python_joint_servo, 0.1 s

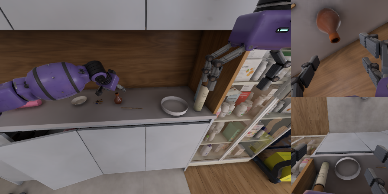R joints 152 84 -89 108 -59 102 -122, 501 -186 300, 0 0 -100, 0 100 0, 128. L joints 82 83 -44 107 54 -66 41, 740 306 117, 70 7 -71, 10 98 19, 93. Torso joints 363. Camera 209 16 435, 81 15 -56, 18 -98 0
right.servo_j([2.648, 1.460, -1.547, 1.882, -1.029, 1.776, -2.130])
right.gripper.move(0.128)
left.servo_j([1.438, 1.444, -0.760, 1.862, 0.934, -1.156, 0.711])
left.gripper.move(0.093)
torso.move(0.363)

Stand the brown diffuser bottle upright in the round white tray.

left.servo_j([1.433, 1.442, -0.761, 1.862, 0.929, -1.152, 0.714])
